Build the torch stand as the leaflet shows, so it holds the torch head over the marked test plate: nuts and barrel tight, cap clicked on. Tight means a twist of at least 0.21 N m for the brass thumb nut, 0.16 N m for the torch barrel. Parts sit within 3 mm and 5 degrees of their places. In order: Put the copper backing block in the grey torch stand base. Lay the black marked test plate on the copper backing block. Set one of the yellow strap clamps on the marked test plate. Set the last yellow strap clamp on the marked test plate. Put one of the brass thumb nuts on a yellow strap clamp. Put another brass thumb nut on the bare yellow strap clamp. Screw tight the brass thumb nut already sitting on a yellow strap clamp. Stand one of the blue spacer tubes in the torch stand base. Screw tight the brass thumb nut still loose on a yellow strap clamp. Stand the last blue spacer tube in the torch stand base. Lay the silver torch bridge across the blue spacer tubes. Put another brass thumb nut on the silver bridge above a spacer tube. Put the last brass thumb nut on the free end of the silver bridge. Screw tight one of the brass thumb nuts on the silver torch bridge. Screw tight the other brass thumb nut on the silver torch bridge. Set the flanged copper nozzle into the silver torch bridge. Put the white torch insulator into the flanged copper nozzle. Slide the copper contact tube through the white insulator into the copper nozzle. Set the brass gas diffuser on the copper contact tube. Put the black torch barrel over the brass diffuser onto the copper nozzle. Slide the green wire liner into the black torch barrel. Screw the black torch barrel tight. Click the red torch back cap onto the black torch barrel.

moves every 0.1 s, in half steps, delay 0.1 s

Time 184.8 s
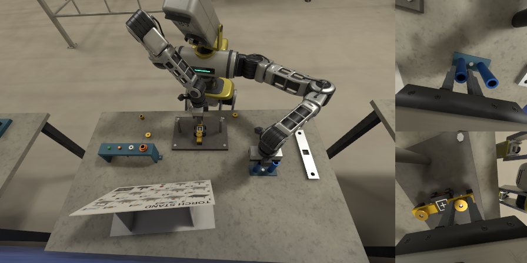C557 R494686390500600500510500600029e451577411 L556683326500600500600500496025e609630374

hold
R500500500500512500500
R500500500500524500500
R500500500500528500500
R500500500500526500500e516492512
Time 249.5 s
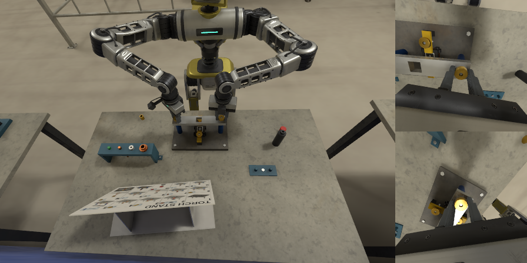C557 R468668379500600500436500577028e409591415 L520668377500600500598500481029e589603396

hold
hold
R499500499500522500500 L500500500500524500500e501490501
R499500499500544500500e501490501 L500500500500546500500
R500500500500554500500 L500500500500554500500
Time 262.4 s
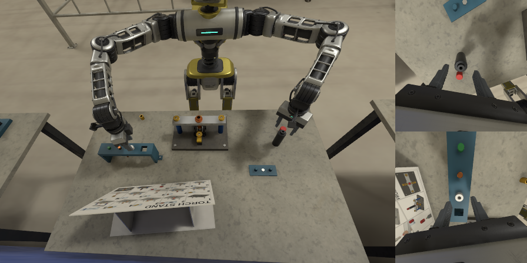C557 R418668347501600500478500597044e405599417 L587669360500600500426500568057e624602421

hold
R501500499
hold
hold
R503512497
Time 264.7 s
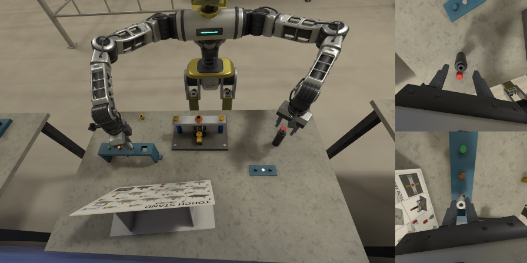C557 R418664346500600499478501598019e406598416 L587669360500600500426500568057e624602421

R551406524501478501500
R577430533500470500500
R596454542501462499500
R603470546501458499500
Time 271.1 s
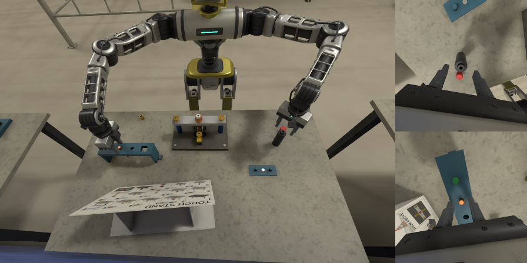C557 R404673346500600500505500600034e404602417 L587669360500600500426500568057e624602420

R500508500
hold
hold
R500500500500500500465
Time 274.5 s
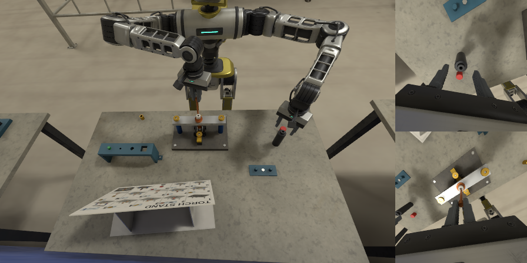C557 R494635378500600500407500538011e428577409 L587669360500600500426500568057e624602420

hold
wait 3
R500508497
R501518496
R500528497
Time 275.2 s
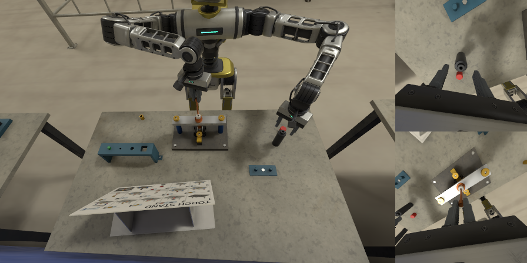C557 R494636378500600500408500538011e428577409 L587669360500600500426500568057e624602420

R500538500e501510496
R500558500e498518493
R500572500e499528489
R500576500e501532487
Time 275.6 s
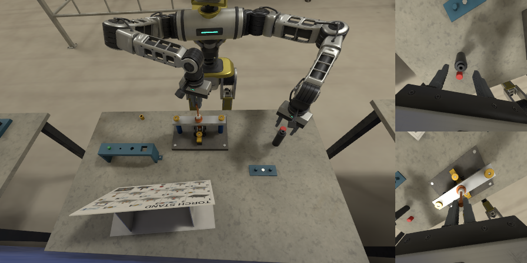C557 R494644378500600500408500538011e428580407 L587669360500600500426500568057e624602420

R500570500
R500550500
R500530500
hold
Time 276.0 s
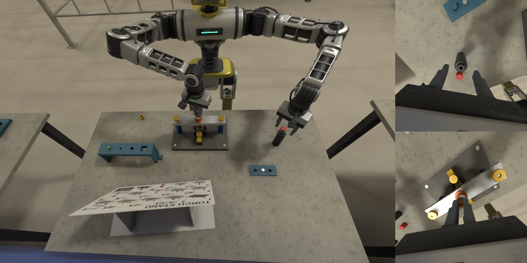C557 R494659378500600500408500538011e429587405 L587669360500600500426500568057e624602421

hold
hold
R499500499
R499500499500500500510
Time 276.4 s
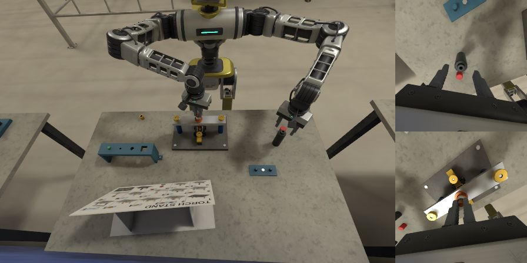C557 R494660378500600500408500538011e429587404 L587669360500600500426500568057e624602421

hold
R500500500
hold
R500498500
R500484500
R496468502500502500500
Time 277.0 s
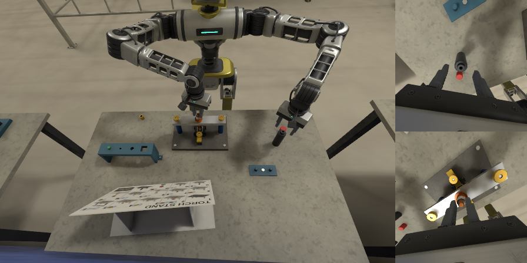C557 R494660378500600500408500538021e429587404 L587669360500600500426500568057e624602420

R476452509500506500500
R456450517500512500521
R425474527500520500500
R403502534500526500500
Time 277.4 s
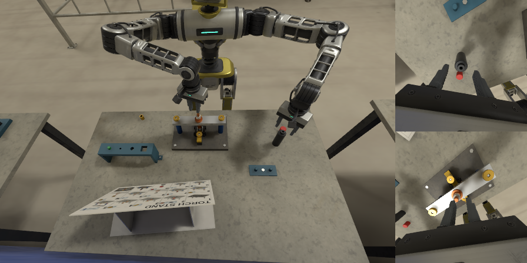C557 R489651379500600500409500542039e424583408 L587669360500600500426500568057e624602420

R392524538500530500500
R392534538500530500500e411518568
R395542538501528501500e419524570
R399546536501528501500e425536573
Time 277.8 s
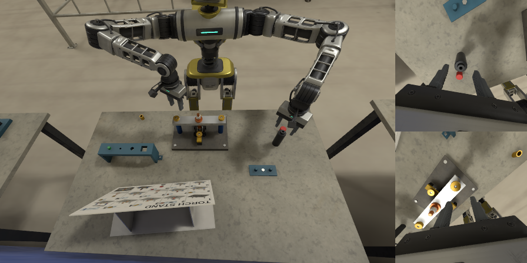C557 R470654386500600499419501558042e404585421 L587669360500600500426500568057e624602421

R400552535501528501500e434540575
R400556535500526500500
R403560534500526500500
R406562534501526501500
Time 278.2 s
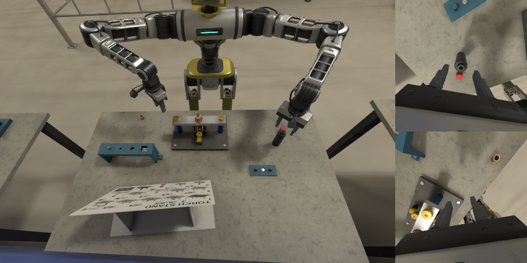C557 R445665395501600500434501575042e389594438 L587669360499600500426500568057e624602421

R406564534501526501500
R407564533500524500500 L500500500
R411564531499524501500
R418560529500522503500
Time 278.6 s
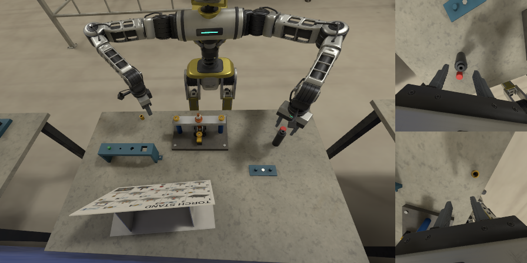C557 R425679402501600500450501586042e382605457 L587669360500600500426500568057e624602421

R438544522501516501500
R461528514500510500500
R482512505499506501500
hold
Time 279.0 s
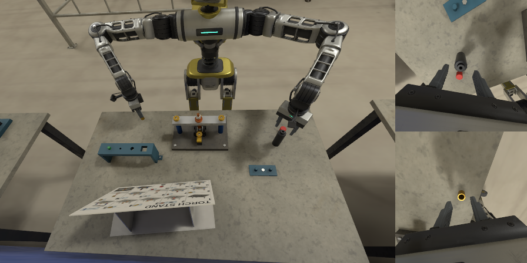C557 R412689407501600500461500592042e380609468 L587669360500600500426500568057e624602421

hold
R501500499
hold
hold
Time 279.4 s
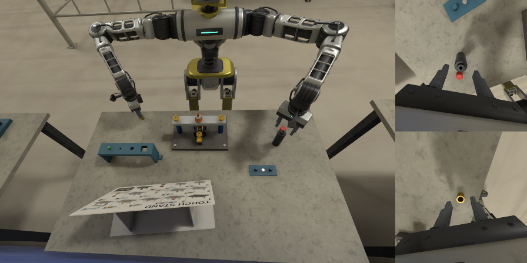C557 R411689407500600500462500592042e380609468 L587669360500600500426500568057e624602421

hold
R501516499
R501532496
R501538496
R501532499
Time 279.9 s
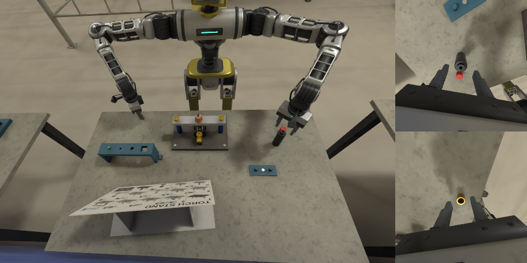C557 R411693407500600500462500592042e380609466 L587669360500600500426500568057e624602421

R500520500e502506491
R500508500e501506499
Re501502501
hold
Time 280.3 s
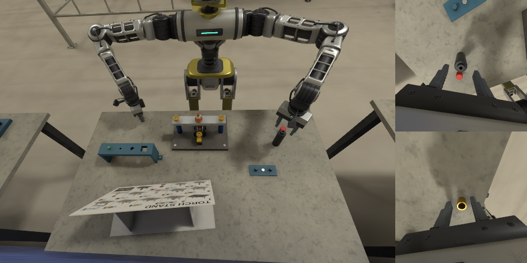C557 R411698407500600500462500592042e381610463 L587669360500600500426500568057e624603421

hold
R500500500500500500460
R500500500500500500460
R500500500500500500462
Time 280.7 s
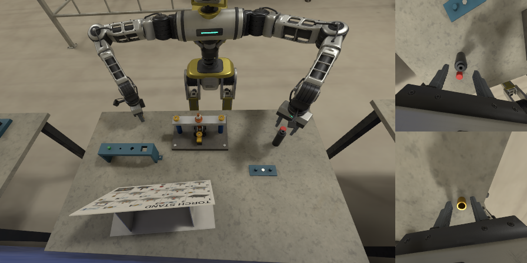C557 R411698407500600500462500592038e381610463 L587669360500600500426500568057e624602421

hold
hold
hold
R504482498500498500500
R511458496500496500500
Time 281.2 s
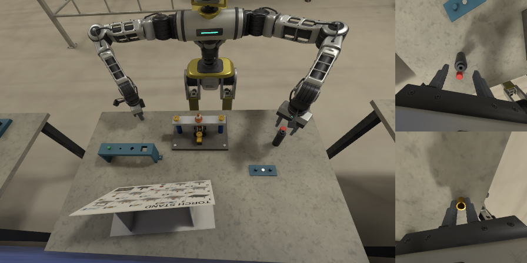C557 R411698407500600500462500592019e381610463 L587669360500600500426500568057e624602421

R535434488500490500500
R563418481501484499500
R585416471500478500500
R596420467500474500500
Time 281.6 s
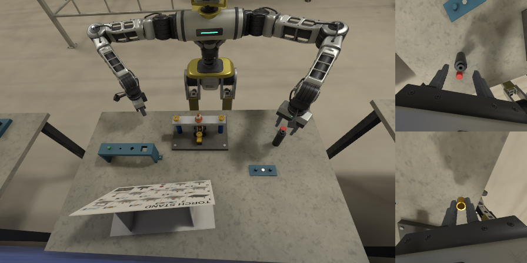C557 R421682404500600499454501589019e381608462 L587669360500600500426500568057e624602421

R603426465501472501500
R604428464501472499500
R605432462501470499500
R607436464500470500500
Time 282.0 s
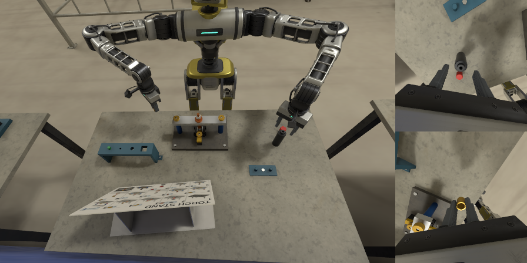C557 R443666396500600500436500577019e386600443 L587669360500600500426500568057e624602421

R611444462500470500500
R614450462500470497500
R617458462500468497500
R618464460499468499500
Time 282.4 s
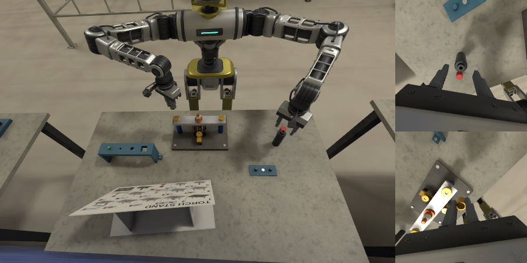C557 R467655388500600500420500560019e401592423 L587669360500600500426500568057e624602421

R615472460500468500500
R607482464500470500500
R576502474499480499500
R543518485499490499500
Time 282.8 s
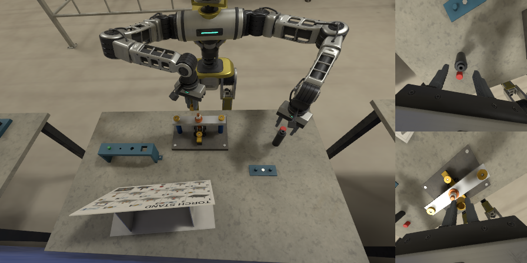C557 R490650380499600501409499541019e422589407 L587669360500600500426500568057e624602421

R515516492499496499500
hold
hold
hold
hold
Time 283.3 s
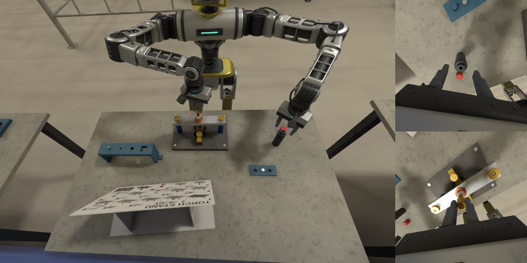C557 R494652378500600500408500538019e427590405 L587669360500600500426500568057e624602421

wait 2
R500508497 L500512500500488500500
R500516494 L500526500500476500500
R500522497 L500544500501472499500
R500522500 L500554500501474499500
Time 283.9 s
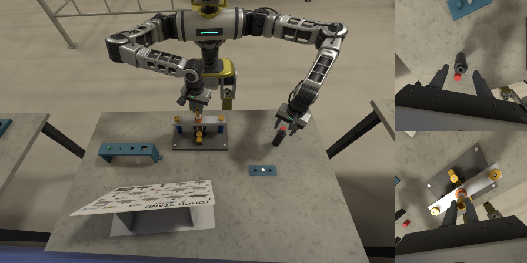C557 R494654378500600500408500538019e427591404 L587672360500600500419500559057e624603420

R500520500 L500550500500484500500
R500514500 L500536500
R500508500 L500520500
hold
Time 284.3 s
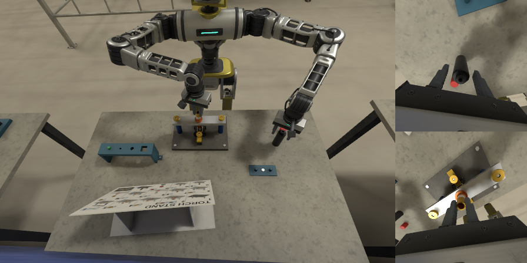C557 R494658378500600500408500538019e427593404 L587682360500600501414500551057e623607419

hold
L500500500500500500460
L500500500500500500460
L500500500500500500460
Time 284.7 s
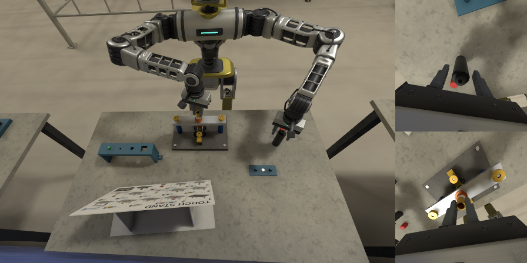C557 R494658378500600500408500538019e427593404 L587682360500600500414500551039e623607419

L500500500500500500490
L500500500500500500490
L500500500500500500490
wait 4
R500500500500500500511
hold
hold
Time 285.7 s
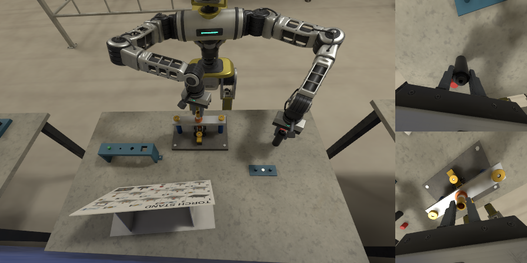C557 R494658378500600500408500538030e427593404 L587682360500600500414500551035e623607419

hold
R500490500 L497492500500498500500
R499470499 L490478502500494500500
R481452494500508500500 L469456505499482499500
R452444487500520500500 L441438512499464499500
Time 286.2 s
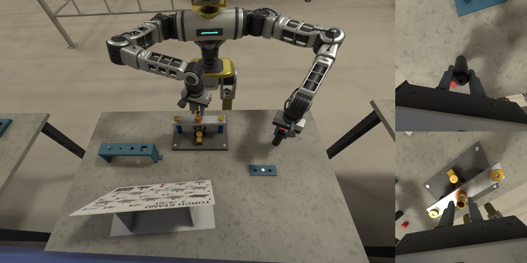C557 R494655378500600500408500538030e427592404 L586680360500600500413500549035e623607419

R419460477500532500504 L417426515500452500500e479464479
R393490467500544500500 L405424517501444501500e468462469
R380512463500550500500 L401426519500440500500e463462467
R374522464500552500500 L401428519500440500500e454460465
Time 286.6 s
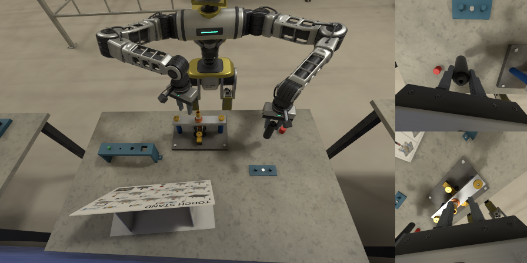C557 R481647374500600500416500554034e416589410 L573668363500600500403500524035e619600415

R374522464500552500500 L399430520500440500500
R376522462500550500500 L396432521501438501500
R376522462501550501500 L395436519500434500500
R376524462501552501500 L392442519500434500500
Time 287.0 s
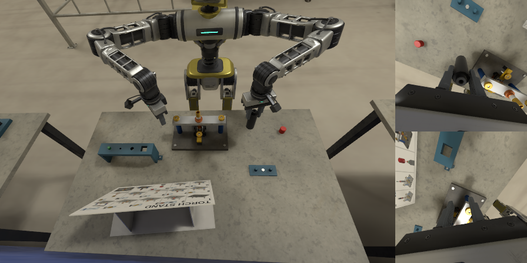C557 R451652365501600500446501584034e403593419 L548651368500600500403500474035e608591407

R377522464499552501500e476510524 L391446521500432500500
R377522464499550501500e485508514 L388450521499432501500
R376522462499550501500 L387454523499430501500
R376522462500552500500 L385460521500430500500
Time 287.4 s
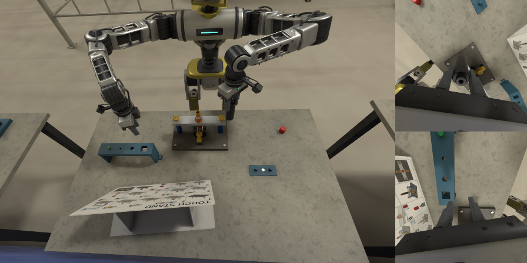C557 R425657357500600500482500598034e398596424 L525639372501600500427500431035e591583401

R380524463500550500500 L386466520500432500500
R386530463499548501500 L392474519499434501500
R409534470499538501500 L416490517499446501500
R444534482499524501500 L450510512500468503500
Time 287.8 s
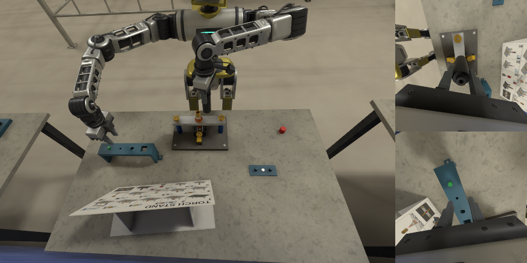C557 R398663350501600500519500598034e400601422 L501632377501600500470500405035e569576399

R477528490499510501500 L478516504500486503500
L494508500500494500500
L500500500500498500500
hold
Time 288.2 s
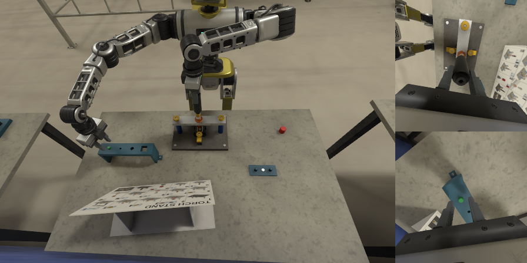C557 R391668348501600500530500595034e402605418 L494634378500600500485500401035e563576399

L500500500
L500500500
hold
hold
R503512497 L501508499
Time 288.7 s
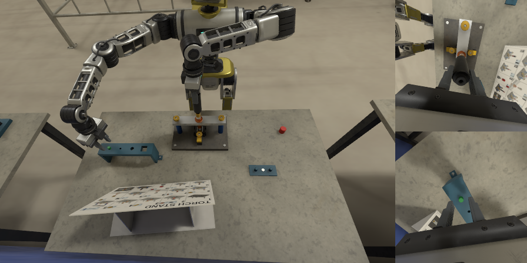C557 R391668347500600500530500595034e402605418 L494634378500600500485500401035e563576399

R504526496 L500520497
R504532496 L500534497
R503530497 L500544500
R501518499 L500544500
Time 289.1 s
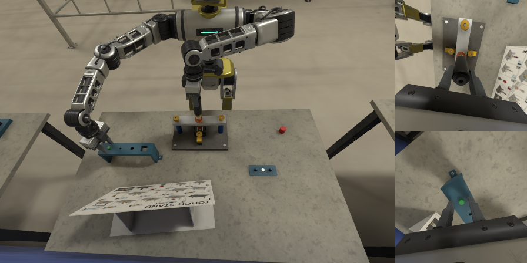C557 R391673347500600500530500595034e403607417 L494639378500600500485500401035e563578398

R500508500500500500465 L500538500
L500528500
L500520500
hold
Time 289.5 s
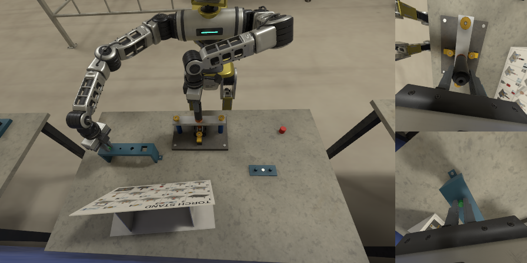C557 R391675347500600500530500595011e404608417 L494647378500600500485500401035e563581397

L500502500
hold
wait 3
L500500500500548500500
L500500500500598500500
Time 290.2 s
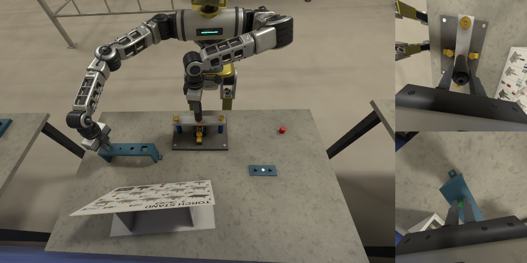C557 R391675347500600500530500595011e404608417 L494647378500600500482500402035e563582397

L500500500500618500500
L500500500500618500500e500514494
L499500499500618500500
L499500499500620500500
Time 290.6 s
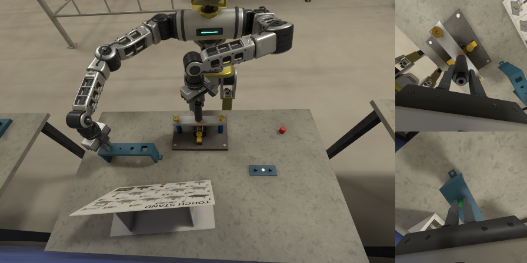C557 R391675347500600500530500595011e404608417 L494647378500600500420500440035e563585395

L499500501500620500500
L499500501500618500500
L499500501500618500500
L500500500500620500500
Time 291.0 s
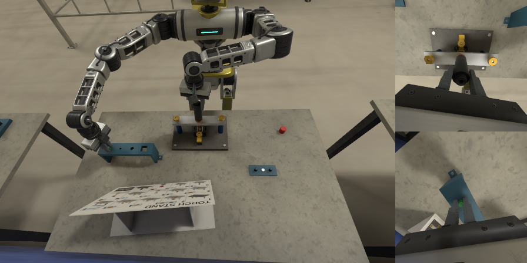C557 R391675347500600500530500595011e404608417 L494647378500600500406500534035e564589394

L500500500500620500500
L500500500500618500500
L500500500500618500500
L500500500500620500500
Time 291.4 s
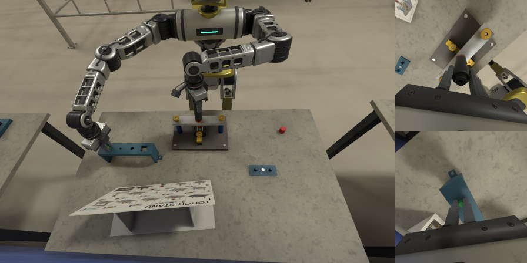C557 R391675347500600500530500595011e404608417 L493648378501600500456500590035e564592394

L500500500500620500500
L500500500500618500500
L500500500500618500500
L500500500500620500500
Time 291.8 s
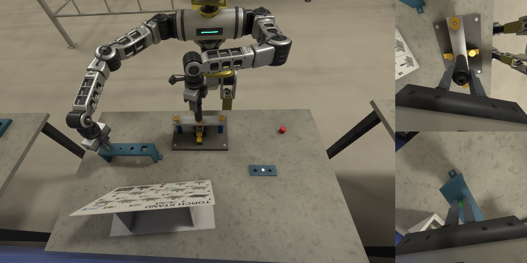C557 R391675347500600500530500595011e404608417 L494648378501600500551500586035e564595393

L500500500500620500500
L500500500500618500500
L500500500500618500500
L500500500500620500500
